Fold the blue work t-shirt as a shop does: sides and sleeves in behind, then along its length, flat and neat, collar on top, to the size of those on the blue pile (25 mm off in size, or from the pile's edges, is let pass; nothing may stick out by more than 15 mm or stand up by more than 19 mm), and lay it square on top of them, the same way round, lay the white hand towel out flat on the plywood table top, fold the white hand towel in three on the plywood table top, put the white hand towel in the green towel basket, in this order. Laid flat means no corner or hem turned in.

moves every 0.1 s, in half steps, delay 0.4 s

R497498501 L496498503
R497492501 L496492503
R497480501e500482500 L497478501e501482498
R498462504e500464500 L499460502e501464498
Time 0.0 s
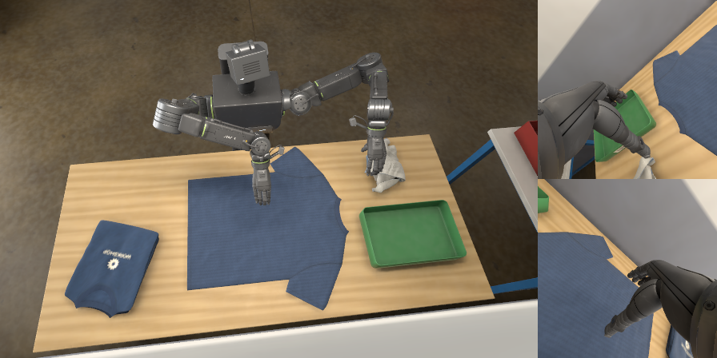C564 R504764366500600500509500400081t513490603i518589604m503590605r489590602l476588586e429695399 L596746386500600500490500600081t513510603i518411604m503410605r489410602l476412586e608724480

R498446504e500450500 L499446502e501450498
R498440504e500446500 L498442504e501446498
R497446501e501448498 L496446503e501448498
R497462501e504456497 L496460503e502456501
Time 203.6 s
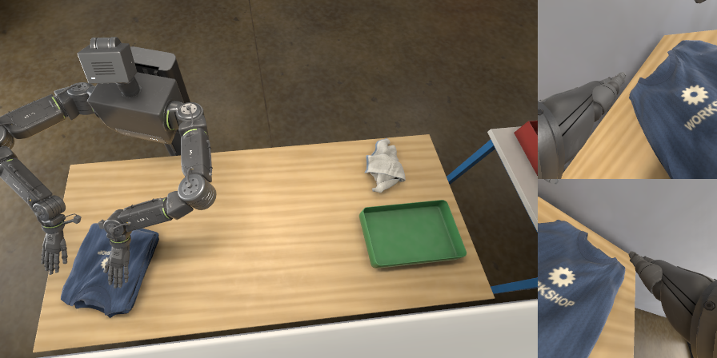C564 R321788318500600500478500402026t546587563i522621582m504631584r485622582l467604570e279716394 L374788306500600500522500598024t546413562i522379581m503373589r485378581l467397572e450722347

Lt500563537i496526519m500528514r503519515l504506507
Lt464576533i497519512m500530511r503525516l507512511
Lt451561518i498514507m500518505r503518510l508512510
Lt465536504m500510502r502514506
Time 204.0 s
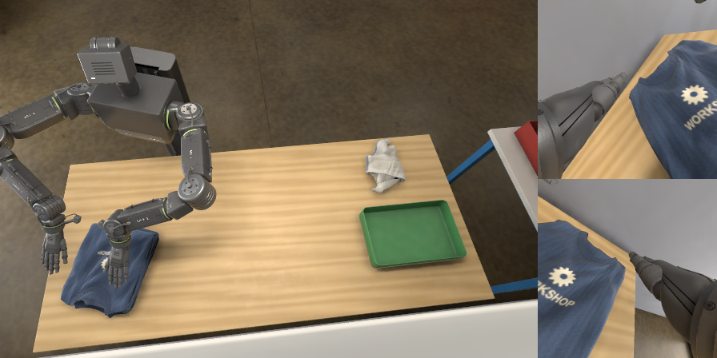C564 R321788318500600500478500402026t546587563i522621582m504631584r485622582l467604570e279716394 L374788306500600500522500598028t556421568i521384586m503376592r486379583l467397572e450722347

Lt485517497m500504500r501507503
Lt492507498l501502501
Rt503499500i500499501
Rt516484509i499492508m500496504r500498502 Ll501501501
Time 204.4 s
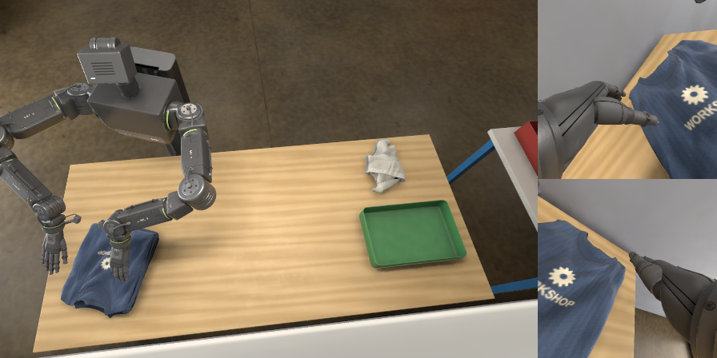C564 R321788318500600500478500402026t546587563i522621582m504631584r485622582l467604570e279716394 L374788306500600500522500598081t521504605i518409603m504408605r489406601l475410584e450722347

Rt518460525i497481516m500485513r502491509l501497503 Ll500499500
Rt500436537i496474519m500472518r503485513l504495506
Rt464424533i497481512m500467514r504475516l507490511
Rt451438518i498486507m500475508r502482510l508488511
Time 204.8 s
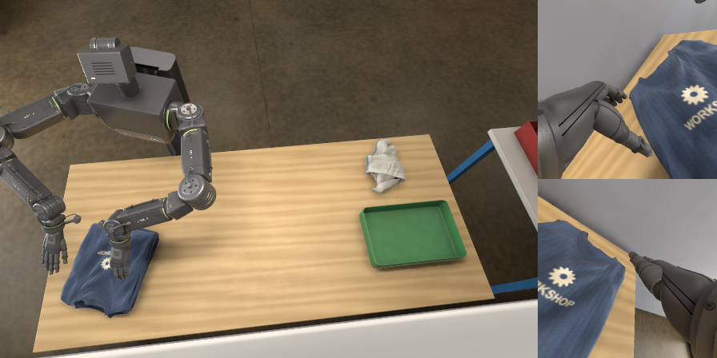C564 R321788318500600500478500402026t548586563i522620582m504630584r485622582l467604570e279716394 L374788306500600500522500598081t514511603i518411604m504410605r490410602l476412585e450722347

Rt461464504i499493503r501485507l505492507
Rt481484497
Rt493494498l501496503
Rt497497499
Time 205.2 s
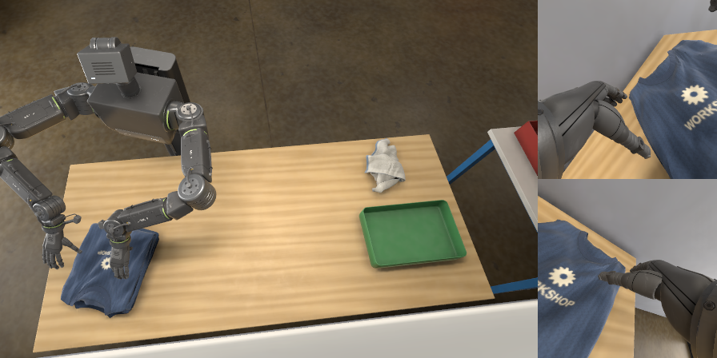C564 R321788318500600500478500402075t533506606i518593602m504594604r489598599l473595581e279716394 L374788306500600500522500598081t513511603i518411604m504410605r490410602l476412585e450722347

Rr500499500
Re501504498 Le497498501
R499496502e502508501 L501496503e497502501
Re501512503 Le499508502
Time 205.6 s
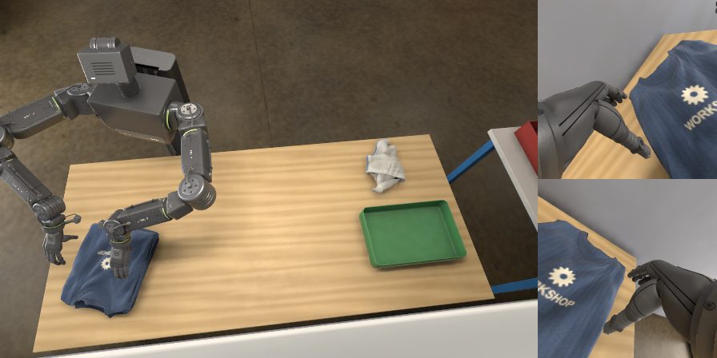C564 R321788318500600500478500402081t514490603i518589604m504590605r489591602l475589585e279716394 L374788306500600500522500598081t513511603i518411604m504410605r490410602l476412585e450722347

Re500516504 Le501516503
Re500520504 Le503520504
Re501524507 Le503524504
Re501528507 Le503526504
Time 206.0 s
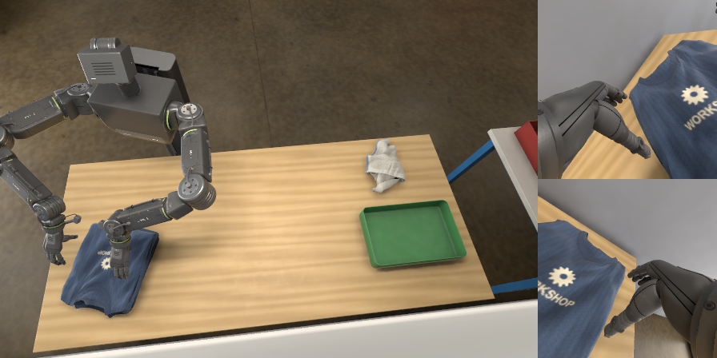C564 R321788318500600500478500402081t513489603i518589604m504590605r489590602l476588586e279717395 L374788306500600500522500598081t513511603i518411604m504410605r490410602l476412585e450722347

Re501530507 Le503528504
Re501528507 Le502528505
Re502528505 Le502528505
Re502528505 Le502526505
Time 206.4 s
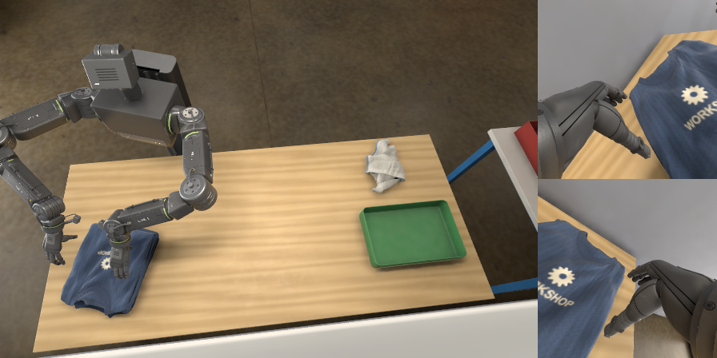C564 R320788318500600500478500402081t513489603i518589604m504590605r489590602l476588586e279720396 L374788306500600500522500598081t513511603i518411604m504410605r490410602l476412585e451726348

R501500503e503526504 L502500501e500522504
Re503522504 Le500520504
hold
hold
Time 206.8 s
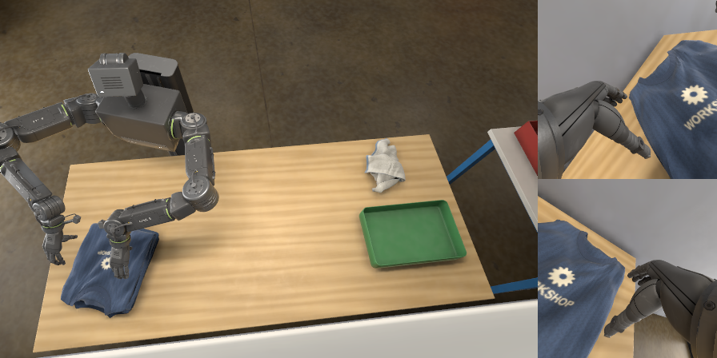C564 R321788318500600500478500402081t513489603i518589604m504590605r489590602l476588586e278725398 L374788306500600500522500598081t513511603i518411604m504410605r490410602l476412585e452730349

hold
hold
R500510482t500503501i500493501m500497500r500497500l500498501 L493510483t500497501i500503501m500504500r500503500l501502501
R498520461t500508501i500487501m500491500r500492500l501494503 L487520466t500492501i500508501m500509500r500509500l501506504
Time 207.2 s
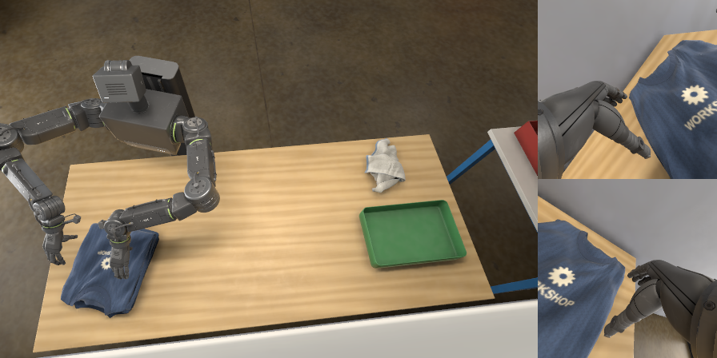C564 R321788318500600500478500402081t513489603i518589604m504590605r489590602l476588586e279727399 L374788306500600500522500598081t513511603i518411604m504410605r490410602l476412585e452732349

R496528444t500511501i500485501m500488500r500488500l501492504 L481528451t500489501i500511501m500513500r500511500l501509504
R494530438t500512500i500487500m499488500r500488500 L481530447502500501500t499488500i500512500m500513500r500511500l500508504
R494528438500500500500t500512500i500487500m499488500r500488500l500493503 L482528445t499488500i500511500m500512500r500511500l500509503
R495528441t500512500i500488500m500488500r500488500l500490502 L481528447t500488500i500512500m500512500r500511500l500511501
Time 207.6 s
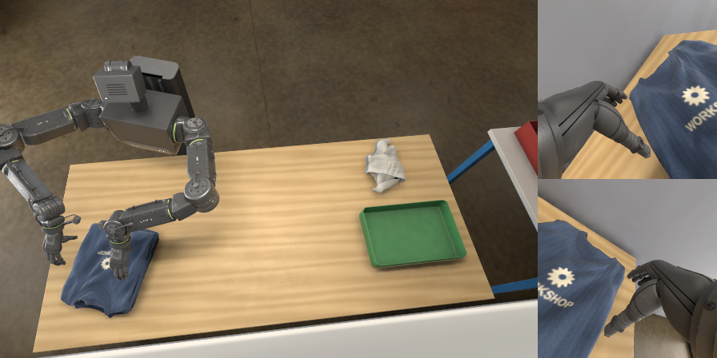C564 R320790314500600500478500402074t513495605i518579605m504584605r489584602l477584588e280728397 L373790302500600500522500598076t513505604i518417605m504417605r490416602l477415588e451733349

R495528441t500513500i500489500m500488500r500488500l500489501 L481528447500500500500t500488500i500512500m500512500r500511500l500512501
R495528441t500511500i500495500m500488500r500488500l500488500 L481528447t500489500i500512500m500511500r500512500l500511500
R494528438t499500500i500499500m500499500r500494500l500491500 L481528447t500491500i500505500m500505500r500505500l500504500
R494528438t500509499i500494499m500498500r500496500l500493500 L481528447500500500500t500497500i500504500m500504500r500506500l500503500
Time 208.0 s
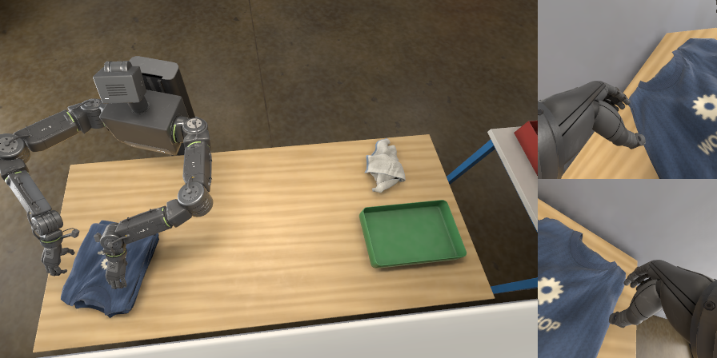C564 R319794304500600501478501402048t513508605i518565605m503571605r489571602l477575592e285733390 L370795294500600502522498598050t512492605i518430605m504430605r490428602l477428592e444738347

R494530438t500501500i500498500m500498500r500498500l500498500 L481528447t500497500i500502500l500502500
R493528440t500504500m500495500l500499500 L479528446500500500500t501494499i500505499
R493528440t501510498i500496499m500497499 L479528446t500499500i500501500
R493528440t502523493i500489497m500494498l500499500 L479528446500500500500t500494499i500504500m500502500l500501500
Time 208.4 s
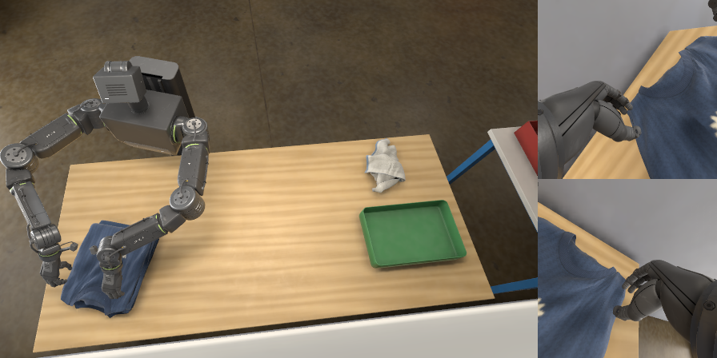C564 R318800292500600501478501402029t513518604i518557605m503563605r489560602l477561592e291739384 L366800283501600503522497598029t513482605i517440605m504441605r490439603l477438592e436743346

R494528438t500502500i500499500m500499500 L479528446t500501500i500499500m499500500
R496528444t499492502i500506501 L482526449i500499500
R497520462i500508502 L488520467m500499500
R499512484499500502500
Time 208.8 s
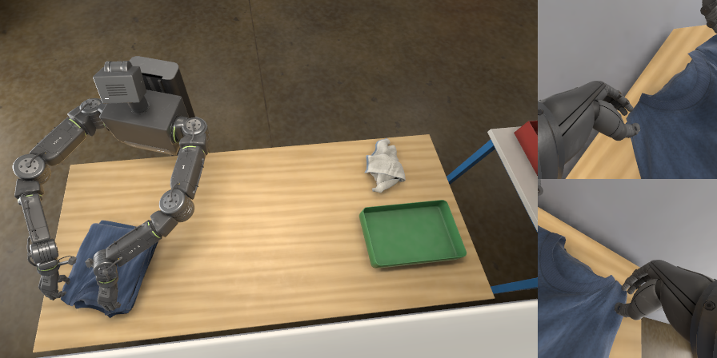C564 R317805282500600501478501402008t514533601i518550603m503557604r489559602l477561592e300746378 L362805274501600504522496598021t513477604i517444605m504443605r490441603l477439592e425750346

hold
hold
L503500506500500500500
L503500506
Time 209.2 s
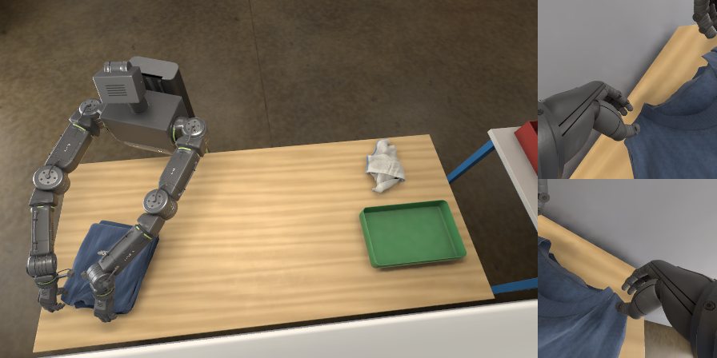C564 R316808275501600501478501402024t512522604i518558605m503558605r489559602l477560592e313754373 L360808268500600504522496598024t513479604i517442605m503442605r490441603l477440592e409756351

hold
hold
hold
hold
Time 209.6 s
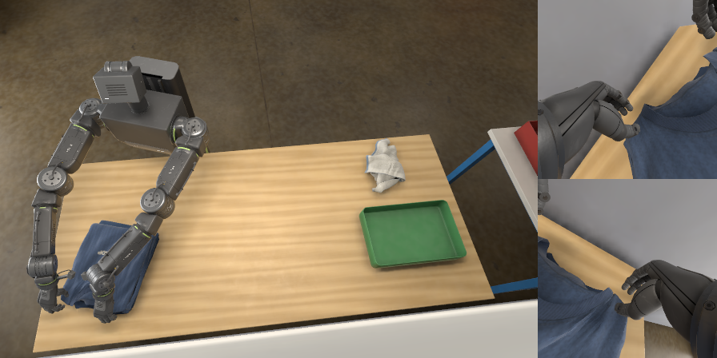C564 R316809275500600501478501402024t512521604i518558605m503558605r489559602l477560592e314754372 L360809268501600504522496598025t513479604i517442605m503442605r490441603l477440592e408756351

R502496508
R502496510
hold
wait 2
R502492508 L504492509t500501500i500499500m500499500r500499500l500499500
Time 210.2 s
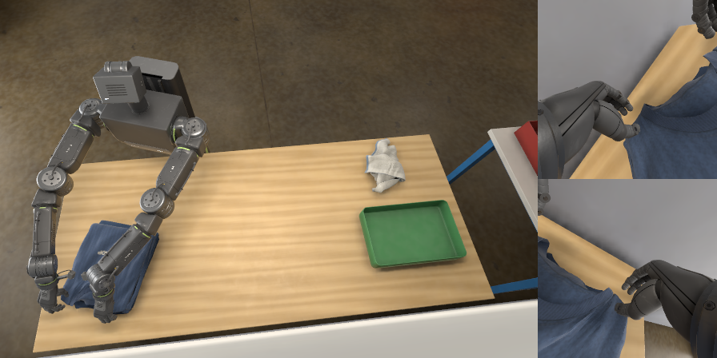C564 R316808275500600501478501402024t512521604i518558605m503558605r489559602l477560592e313754373 L360808268501600504522496598025t513479604i517442605m503442605r490441603l477440592e408756351

R505468525t500494500i500506500m500506500r500506500l500506500 L510468524t500506500i500494500m500495500r500495500l500495500
R507444547e435438524 L519444542m500495500e596444469
R510442575i500504500l500504500e410422541 L527440569
R513456600r500501500e407426552 L537456592500500500500
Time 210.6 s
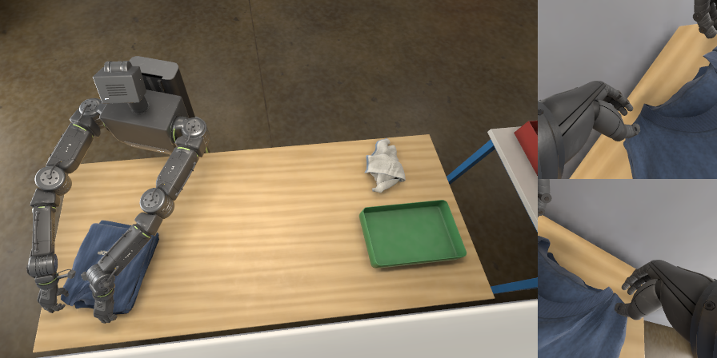C564 R316808276500600501478501402025t512521604i518558605m503558605r489559602l477560592e312753373 L360808268501600504522496598026t513480604i518442605m503441605r490441603l477439592e408756351

R514470614e412434560 L540470605499500502500
R514478618 L539478609
R514480618 L539478609
R517480618 L539478609500500500500
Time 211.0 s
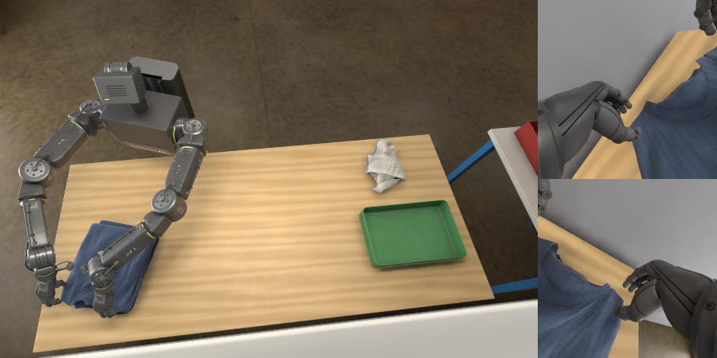C564 R318800287499600500478500402036t512515604i518563605m503564605r489564602l477566592e299742379 L364800278501600502522498598036t513485604i518436605m503437605r490436603l477435592e427746346

R517478618 L540478607
R517478618e450470560 L539478606
R515478617e456474558 L539480606500500500500e559474518
R515478617e458478557 L539478606e553470519
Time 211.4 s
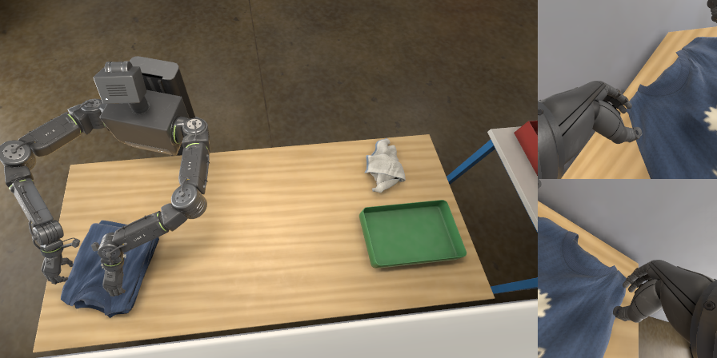C564 R320797304500600500478500402036t512515604i518563605m503564605r489564602l477566592e286733390 L370797294500600501522499598036t513485604i518436605m503437605r490436603l477435592e444738347

R515480617e461484556 L539480606500500500500e544456523
R515480612e466486555 L536480603e536446526
R511486583 L527486578e523454521
R507492547 L515492544501500498500
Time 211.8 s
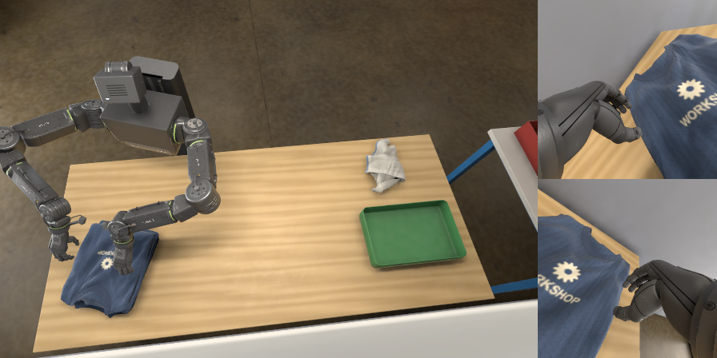C564 R322793323500600500478500402036t512515604i518563605m503564605r489564602l477566592e277729400 L376793311500600500522500598036t513485604i518436605m503437605r490436603l477435592e455734350

hold
L503500504
hold
hold
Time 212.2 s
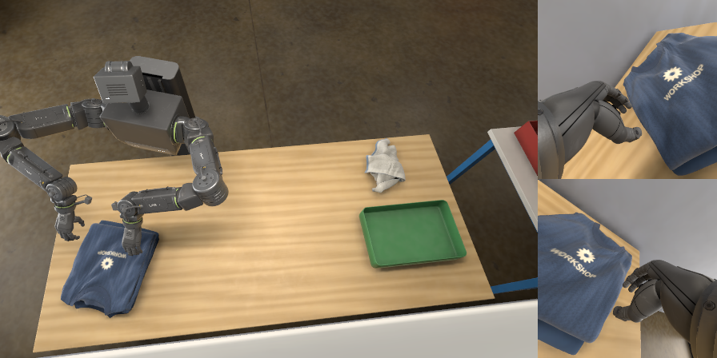C564 R324790338500600500478500402036t512515604i518563605m503564605r489564602l477566592e272727408 L381791325499600500522501598036t513485604i518436605m503437605r490436603l477435592e460727353

hold
hold
R500500500
R501500498 L501498503
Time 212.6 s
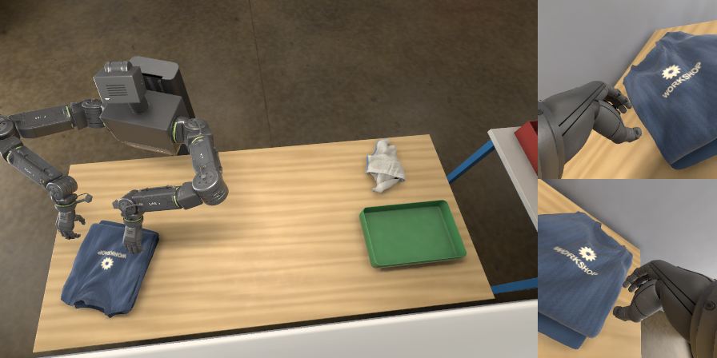C564 R324791338500600501478501402036t512515604i518563605m503564605r489564602l477566592e272727408 L381791325500600500522500598036t513485604i518436605m503437605r490436603l477435592e460726353

L501496503
hold
hold
hold
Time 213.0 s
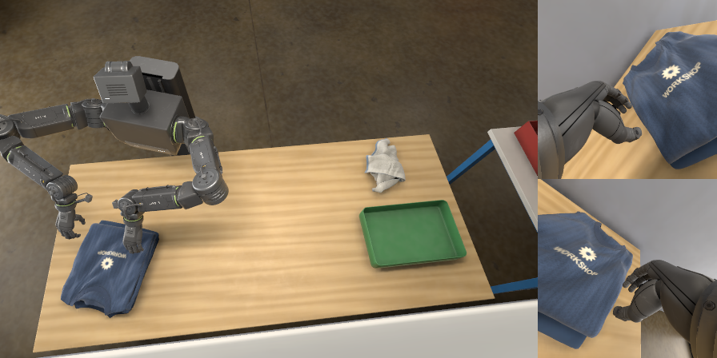C564 R324791338500600501478501402036t512515604i518563605m503564605r489564602l477566592e272727408 L381791325500600500522500598036t513485604i518436605m503437605r490436603l477435592e460726353

R511524522501500498500
R522552543503500499500
R531572562505500498500
R533578563505500498500
R526580550e502534479
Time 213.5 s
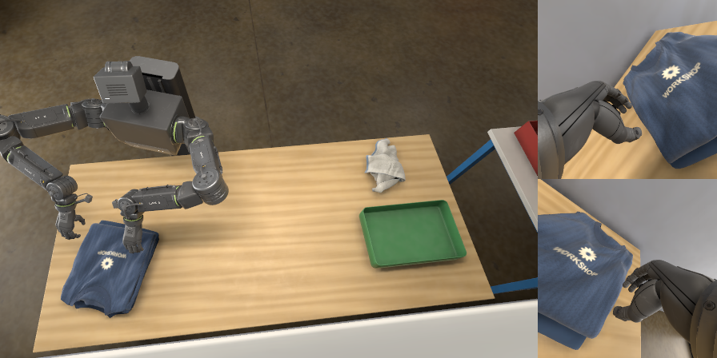C564 R324791338500600501478501402036t512515604i518563605m503564605r489564602l477566592e272727408 L381790325500600500522500598036t513485604i518436605m503437605r490436603l477435592e460726354

R515580535e509536475
R508568523e509534478
R508554520
R508536520
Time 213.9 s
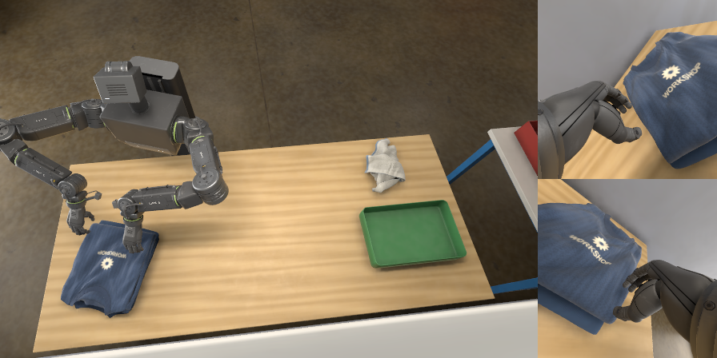C564 R329803347501600503478503402036t512515604i518563605m503564605r489564602l477566592e272733405 L381790325500600500522500598036t513485604i518436605m503437605r490436603l477435592e460726354

R509522521
R511512522
R510502524
R508480520
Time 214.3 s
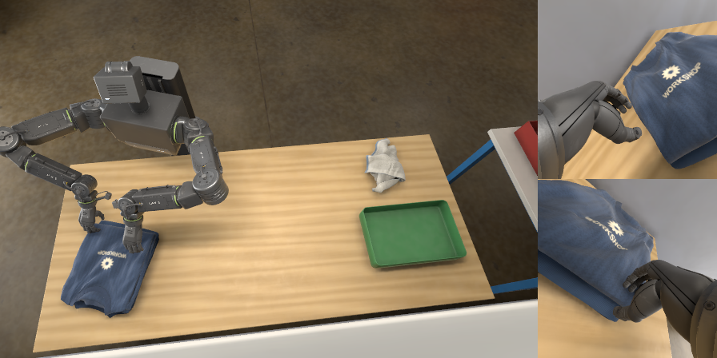C564 R331814351501600504478504402036t512515604i518563605m503564605r489564602l477566592e273738402 L381790325500600500522500598036t513485604i518436605m503437605r490436603l477435592e460726354

R503458511
R492438485
R480426460499500502500e499454520
R473420440497500501500
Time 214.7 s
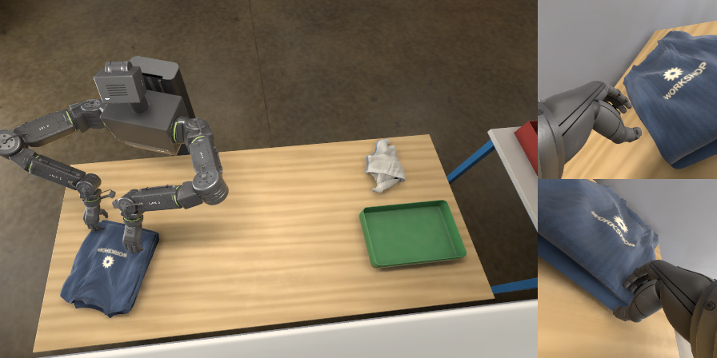C564 R332816355501600503478504402036t512515604i518564605m503564605r489564602l477566592e273739402 L381790325500600500522500598036t513485604i518436605m503437605r490436603l477435592e460726354

R469418434495500502500
R469418431
R470422437
R479444455497500501500
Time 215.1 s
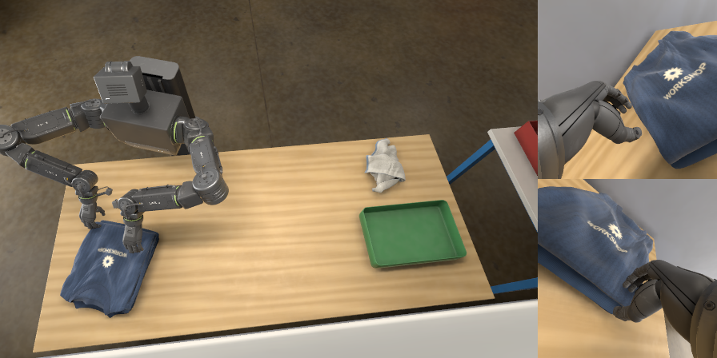C564 R331806351501600503478503402036t512515604i518564605m503564605r489564602l477566592e272732405 L381790325500600500522500598036t513485604i518436605m503437605r490436603l477435592e460726354

hold
hold
hold
hold
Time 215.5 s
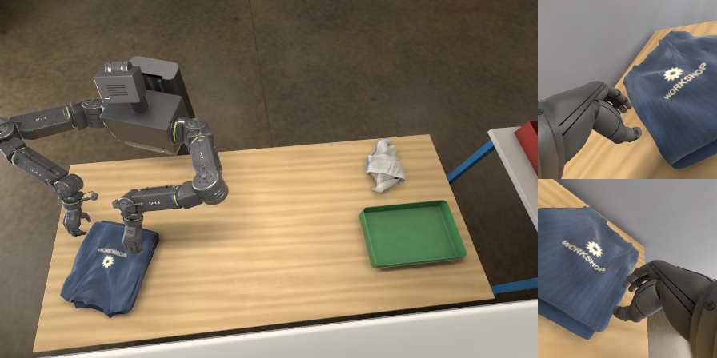C564 R325793340500600502478502402036t512515604i518564605m503564605r489564602l477566592e272727408 L381790325500600500522500598036t513485604i518436605m503437605r490436603l477435592e460726354

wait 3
R499502502
hold
hold
R502498501
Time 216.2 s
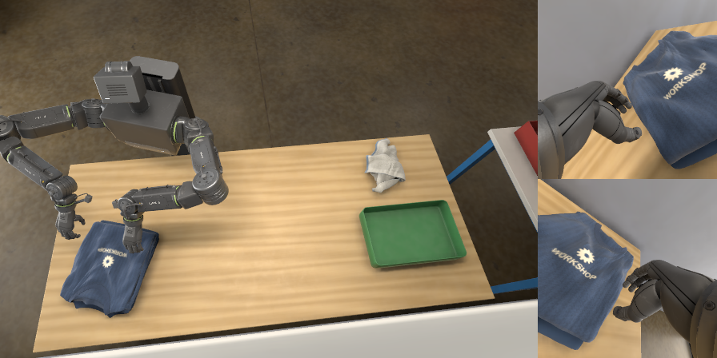C564 R324791338500600501478501402036t512515604i518564605m503564605r489564602l477566592e272727408 L381790325500600500522500598036t513485604i518436605m503437605r490436603l477435592e460726354

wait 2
R499512463e516502474 L486512467
R496524426e530508452 L469524431
R493534394e545516433 L458536405503500499500
R492538383503500499500 L454540394
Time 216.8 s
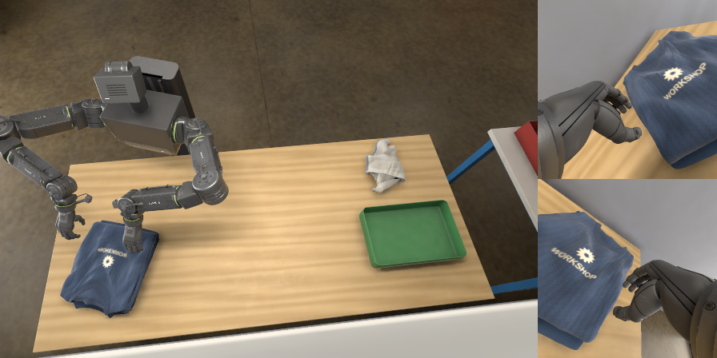C564 R324791338500600501478501402036t512515604i518564605m503564605r489564602l477566592e272727408 L381790325500600500522500598036t513485604i518436605m503437605r490436603l477435592e460726354

R492538383 L454538394
R494536384 L453536396
R495536386500500500500 L453536396499500502500e417544481
R494536384 L453538396502500501500
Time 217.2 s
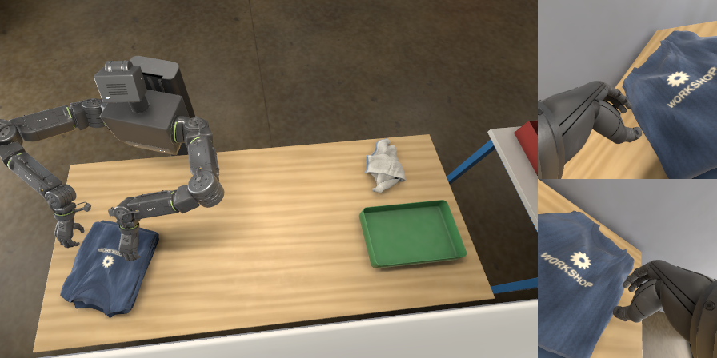C564 R323796323500600502478502402036t512515604i518564605m503564605r489564602l477566592e278729399 L375795312501600502522498598036t513485604i518436605m503437605r490436603l477435592e452730350

R494538384e580552429 L452538395
R494540388498500499500 L454540399
R495546416498500499500 L466548423
R497552446 L482556449
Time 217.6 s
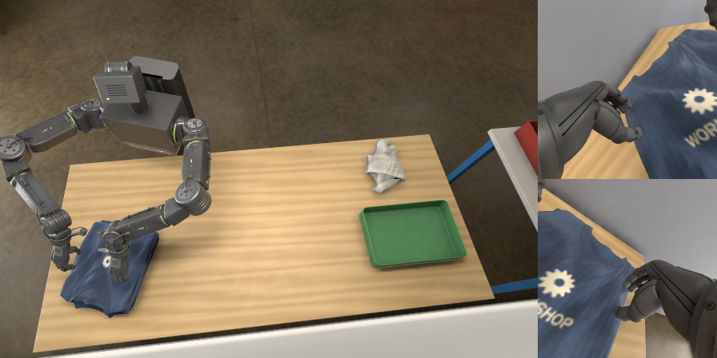C564 R322801306500600504478504402036t512515604i518564605m503564605r489564602l477566592e288736387 L368801297501600503522497598036t513485604i518436605m503437605r490436603l477435592e439737347

R496548469 L493552471
R498540478 L497540480
R499528481 L496526482
R500518482 L496516482
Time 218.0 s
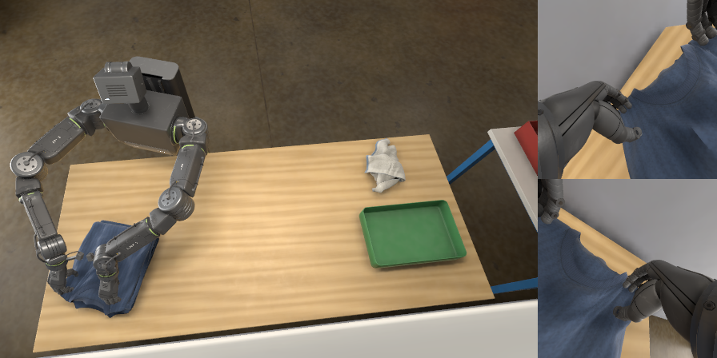C564 R321809289501600505479505402036t512515604i518564605m503564605r489564602l477566592e300745378 L361808281501600504522496598036t513485604i518436605m503437605r490436603l477435592e425748346

R499508484 L495506484
R499502484 L497502485500500500500
R497500485i500501500 L499500486
R499500486 L499500486
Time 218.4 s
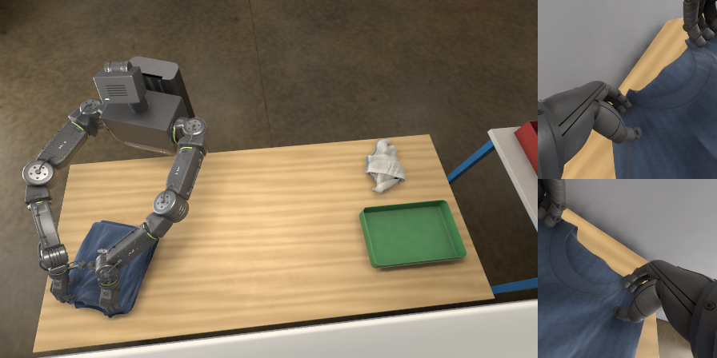C564 R321816284501600504479504402036t512515604i518563605m503564605r489564602l477566592e304751376 L360815276501600503522497598036t513485604i518437605m503437605r490436603l477435592e420753347

hold
R499500497
hold
R501498503t501501500
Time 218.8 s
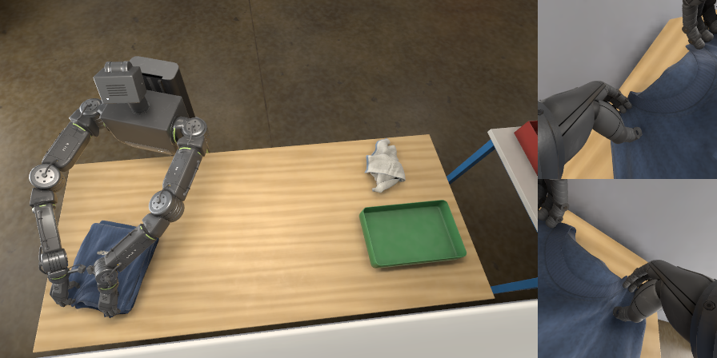C564 R320816281501600504478504402036t512515604i518563605m503564605r489564602l477566592e308754374 L359816273501600504522496598036t513485604i517437605m503437605r490436603l477435592e415756349

hold
hold
hold
hold
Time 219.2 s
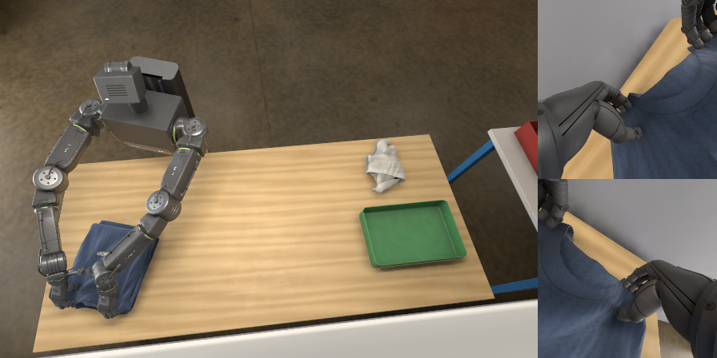C564 R320816280501600504479504402037t513514604i518564605m503564605r489564602l477566592e309755374 L359816272501600504522496598036t513485604i517437605m503437605r490436603l477435592e414757349

R502496505
L504498505
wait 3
Rt500501500
hold
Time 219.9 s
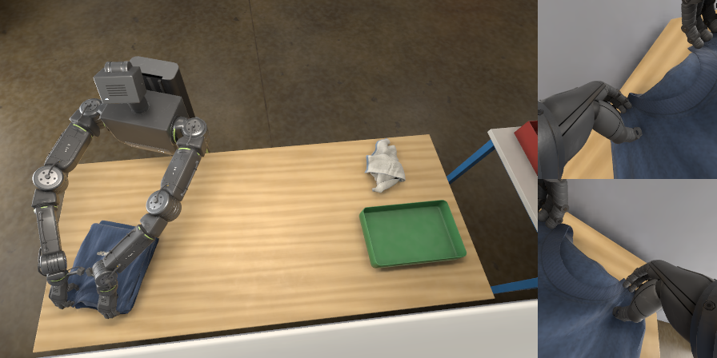C564 R320816280501600504478504402036t513515604i518564605m503564605r489564602l477566592e309754374 L359816272501600504522496598036t513485604i517437605m503437605r490436603l477435592e414757349

R502494505t500502500 L502494505
R502488508 L503486506
R502470513 L503470511
R503448515t500501500 L503448515
R504434539t500499500e458442519 L513436536e552444487
R507438576 L528438571e591426487
R508448613499500502500 L545448603497500501500e614418490
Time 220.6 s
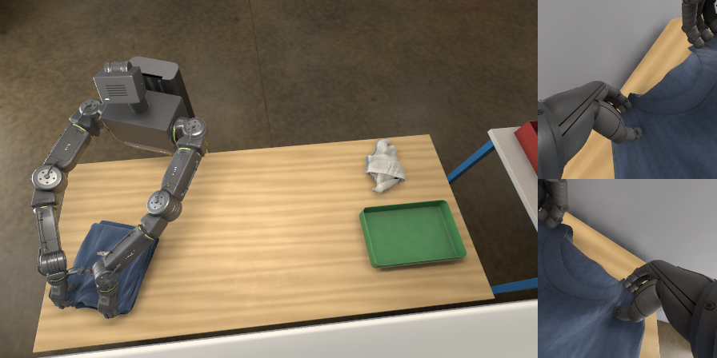C564 R320814281501600504479504402035t513516605i518564605m503564605r489564602l477566592e308753374 L359814273501600504522496598036t513485604i517437605m503437605r490436603l477435592e416755348

R511456633 L553456621e617422501
R510460639498500499500 L555460627
R510460639 L555462627500500500500
R509462636 L553462626
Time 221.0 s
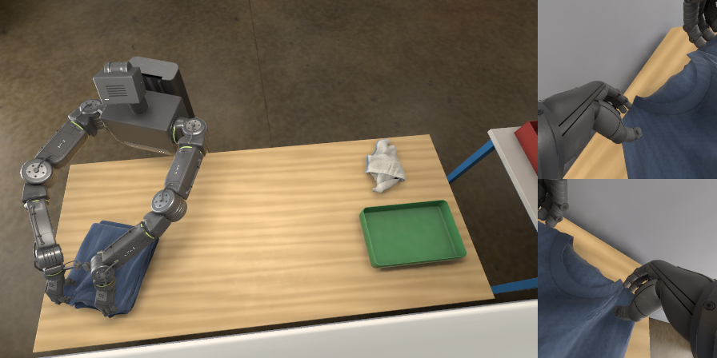C564 R321806287501600503478503402036t513516605i518564605m503564605r489564602l477566592e297741380 L361806279501600503522497598036t513485604i518436605m503437605r490436603l477435592e429744346

R509462636500500500500e440464575 L553462626500500500500e578456523
R511460637e446468576 L553460626e573460525
R511460637500500500500e451472576 L553460626500500500500e566460528
R510468614500500500500e463480562 L544468605
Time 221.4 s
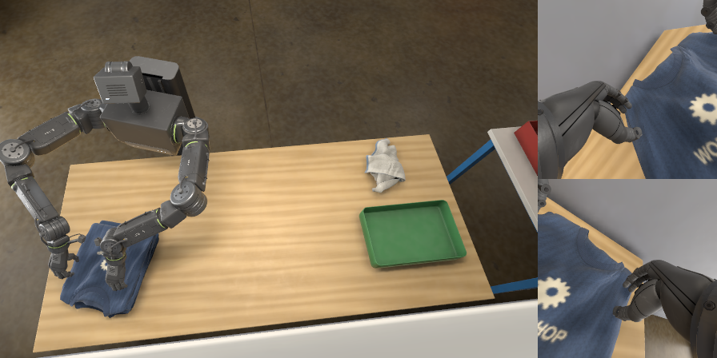C564 R323798313500600501478501402036t513515604i518564605m503564605r489564602l477566592e283731393 L371798302500600500522500598036t513485604i518436605m503437605r490436603l477435592e446733348

R505480571e478490538 L526480566
L512492529
hold
hold
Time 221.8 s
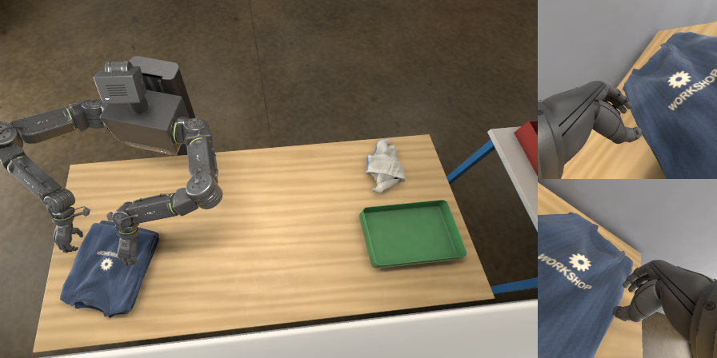C564 R324792332500600500478500402036t513515604i518564605m503564605r489564602l477566592e274727406 L379792320499600499522501598036t513485604i518436605m503437605r490436603l477435592e458726353

hold
hold
R501492503e501494498 L501492503e500496500
R501480503e501482498 L501482503e500484500
